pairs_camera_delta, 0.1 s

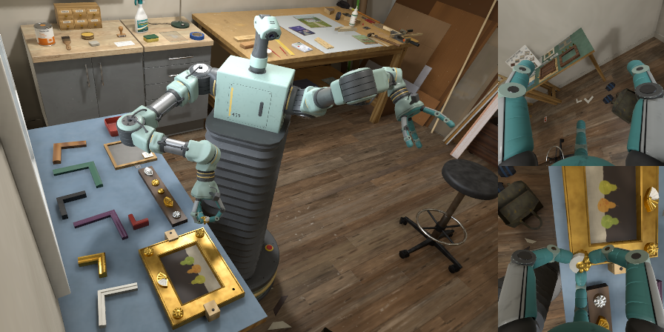R -153 191 1291, -5 98 21, -100 -4 -2, 26, tips 0 -22 132, 18 10 132, -18 10 132. L 581 -93 1230, 41 87 -27, -85 26 -45, 142, tips 0 82 147, 71 -41 147, -71 -41 147. Base. Camera 1053, 12 -78 -62

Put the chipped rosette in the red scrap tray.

R: position x=-9 y=-6 z=+6 rotation rx=+0.0 ry=-0.7 rz=+0.1 grip=-14 thumb thumb_x=+0 thumb_y=+13 thumb_z=-8 index index_x=-19 index_y=-10 index_z=-14 middle middle_x=+18 middle_y=-10 middle_z=-14 | L: position x=+0 y=+1 z=+0
